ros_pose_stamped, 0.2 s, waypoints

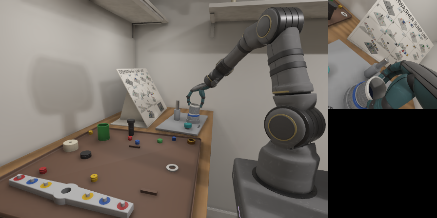R 344 -364 106, 7 -4 -100, 95 -29 8, 45, tips 13 10 105, 21 68 105, 6 68 105. Base. Camera 260 514 283, 26 -94 -23, -96 -27 3
pose: {position: {x: 0.3437, y: -0.3641, z: 0.1059}, orientation: {x: 0.803, y: 0.595, z: 0.018, w: 0.036}}
gripper: {position: 0.0452}
thumb: {thumb_x: 0.0127, thumb_y: 0.0102, thumb_z: 0.1045}
index: {index_x: 0.0206, index_y: 0.0678, index_z: 0.1052}
middle: {middle_x: 0.0056, middle_y: 0.0682, middle_z: 0.1051}
base: {forward: 0.0000, left: 0.0000, turn_left: 0.000}

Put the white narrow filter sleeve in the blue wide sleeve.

pose: {position: {x: 0.3479, y: -0.3654, z: 0.0981}, orientation: {x: 0.803, y: 0.596, z: 0.003, w: 0.015}}
gripper: {position: 0.0302}
thumb: {thumb_x: 0.0135, thumb_y: 0.0213, thumb_z: 0.1035}
index: {index_x: 0.0199, index_y: 0.0621, index_z: 0.1050}
middle: {middle_x: 0.0055, middle_y: 0.0628, middle_z: 0.1042}
base: {forward: -0.0001, left: 0.0001, turn_left: 0.000}
